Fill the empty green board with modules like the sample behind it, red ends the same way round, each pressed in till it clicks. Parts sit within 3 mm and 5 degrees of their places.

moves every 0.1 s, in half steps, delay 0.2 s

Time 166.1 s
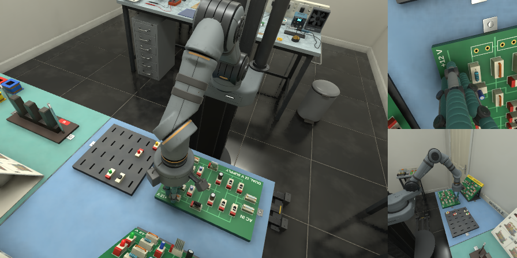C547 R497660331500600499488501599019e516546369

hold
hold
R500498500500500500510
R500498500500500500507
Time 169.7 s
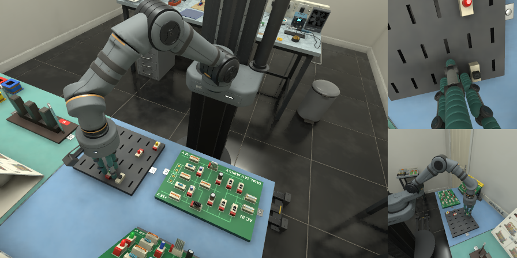C547 R446660349500600500599500512026e485553379

hold
R500500498500502500474
hold
R500500500
hold
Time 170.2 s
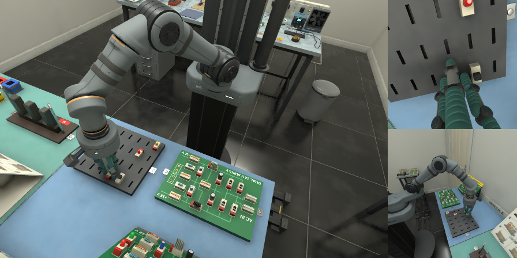C547 R446661349500600500599500512025e485554379

hold
hold
hold
hold
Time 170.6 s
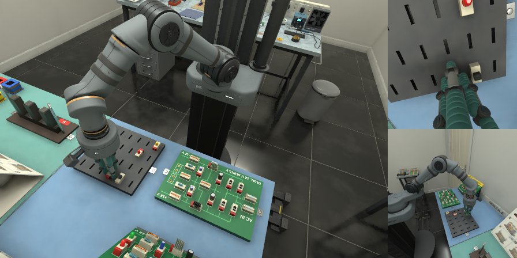C547 R446661349500600500599500511020e485554379

hold
hold
R500484500
R500466500
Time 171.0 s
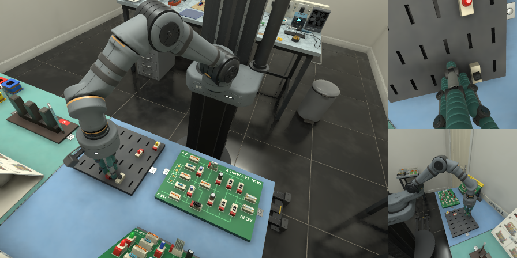C547 R446661349500600500599500511019e485554379

R506452502
R516450503
R544462508
R575478512
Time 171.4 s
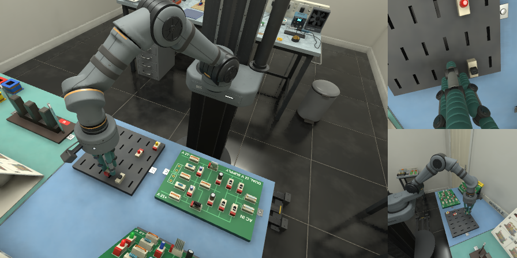C547 R446654349500600500599500511019e487550380

R601490517
R615498521
R621500520
R621500520
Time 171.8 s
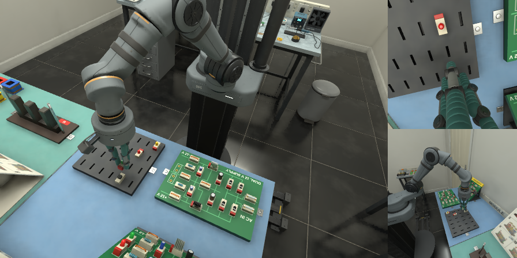C547 R460649352499600499599501511019e499543384

R613502521
R603508519
R585516514
R567524511
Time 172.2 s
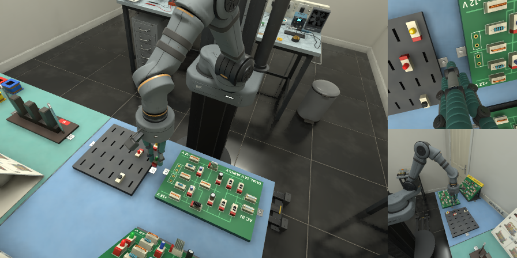C547 R486649356499600499599501511019e517536388

R538530506
R516532503
R502522500
hold
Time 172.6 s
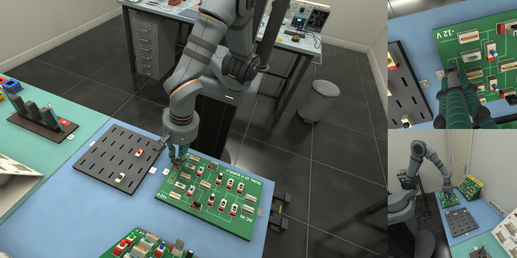C547 R500654358499600500599500511019e525535388

hold
hold
R500502500
R500506500
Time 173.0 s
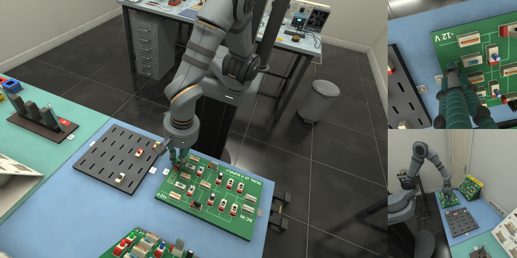C547 R501656358500600500599500511019e524537387

R502510500
R502514500
R500520500
R500522500
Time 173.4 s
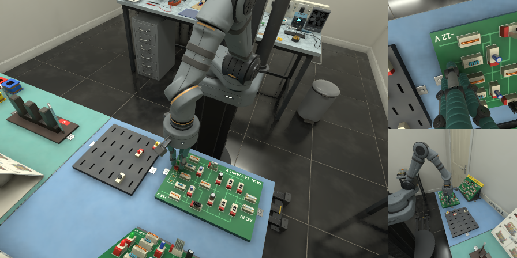C547 R501658358500600500599500511019e524537386

R500526500
R500528500e493518488
R500530500e496518490
hold
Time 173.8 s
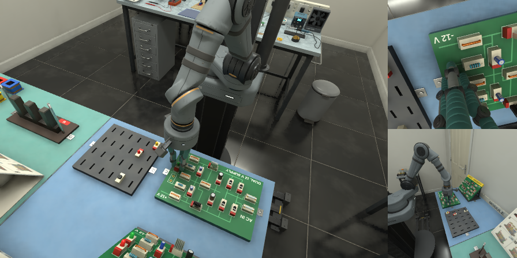C547 R501660358500600499599501511019e523538385

R500512500
R500500500
R500498500
hold
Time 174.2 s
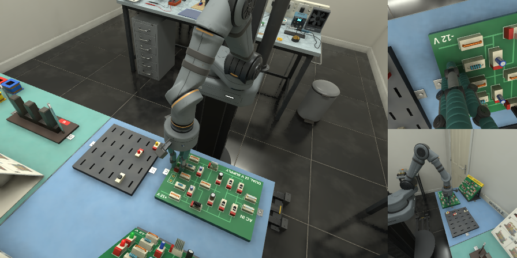C547 R501660358500600499599500511019e524539385

hold
R500498500500500500510
R500498500500500500507
hold
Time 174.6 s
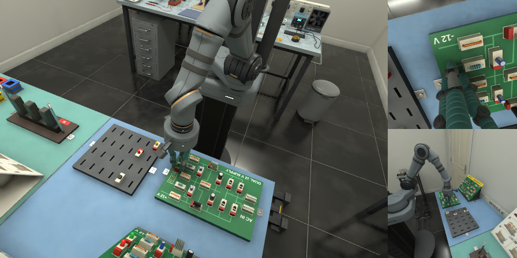C547 R501660358500600500599500511019e524539386

hold
R500488500
R500468500
R498448502
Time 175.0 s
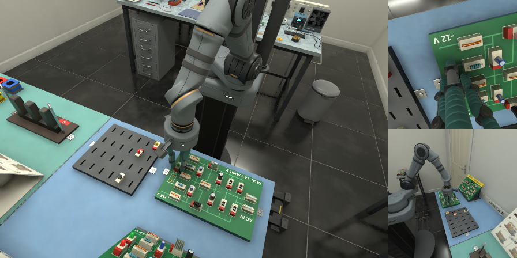C547 R501660358500600500599500511026e524539386

R494438502
R472448509
R441468521
R411486532
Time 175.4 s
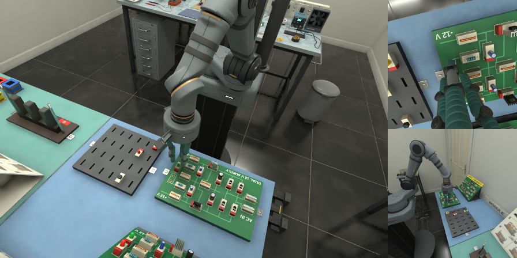C547 R500650359499600500599501511026e527534391

R394496537
R394504539500498500500
R406508534500498500500
R425514528
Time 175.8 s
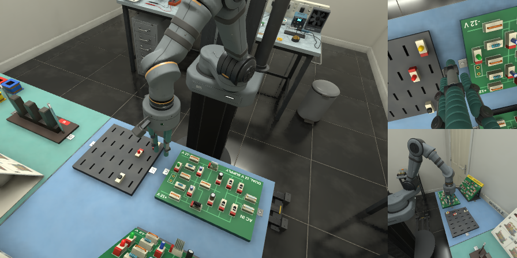C547 R484646365500600500599500511026e518533394

R447522519
R469522511
hold
hold
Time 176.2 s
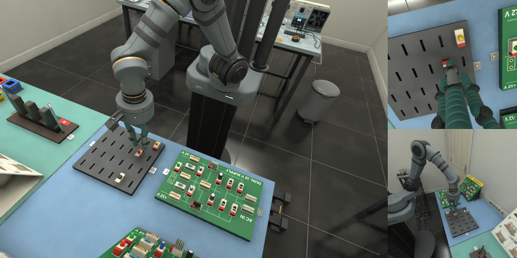C547 R467649371501600500599499512026e505536394

hold
R500500500
R498504500
R500516500
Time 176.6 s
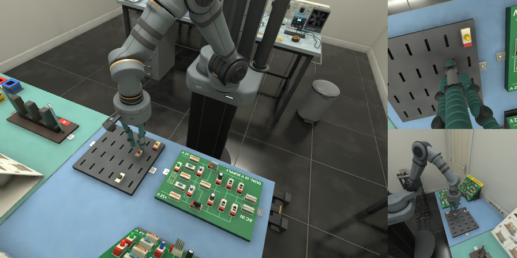C547 R466650371500600500599500512026e503537394

R502530498
R502540498
R500542500
R500532500
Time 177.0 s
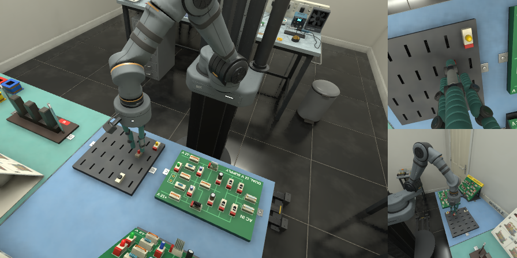C547 R466653371500600500599500512026e502538393

R500520500
hold
hold
hold
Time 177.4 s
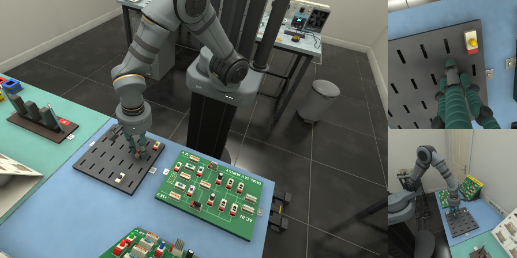C547 R466660371500600500599500512026e499542391

R500500500500500500474
hold
hold
hold
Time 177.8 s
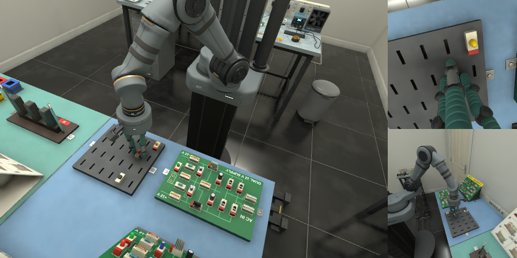C547 R466661371500600500599500512025e499542391

hold
hold
hold
hold
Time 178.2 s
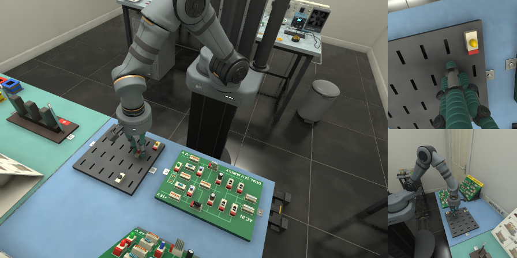C547 R466661371500600500599500512020e499542391

hold
hold
R500484500
R502466498500498500500
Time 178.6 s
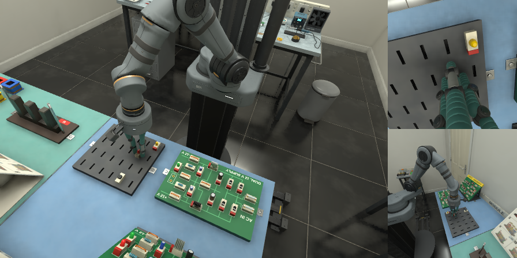C547 R466661371500600500599500512019e499542391

R512454489500486500500
R523452481500470500500
R533464472500444500500
R537478468500420500500
